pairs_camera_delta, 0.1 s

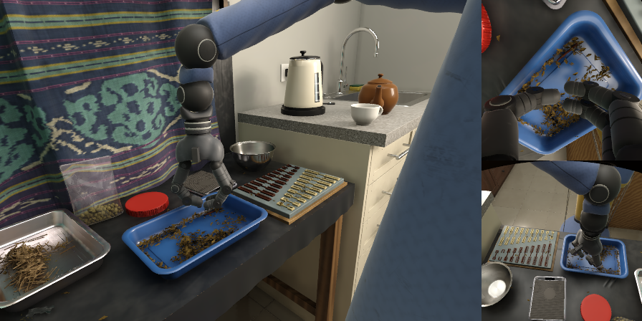R -90 110 673, 4 97 25, 100 -2 -7, 4, tips 0 -14 159, 15 13 160, -15 13 160. Base. Camera 385, -4 -94 -34

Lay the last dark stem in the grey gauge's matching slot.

position x=+4 y=-3 z=+14 rotation rx=-3.2 ry=-20.3 rz=-7.5 grip=+1 thumb thumb_x=+0 thumb_y=+0 thumb_z=+0 index index_x=+0 index_y=+0 index_z=+0 middle middle_x=+0 middle_y=+0 middle_z=+0 | base forward=+0 left=+0 turn_left=+0.0
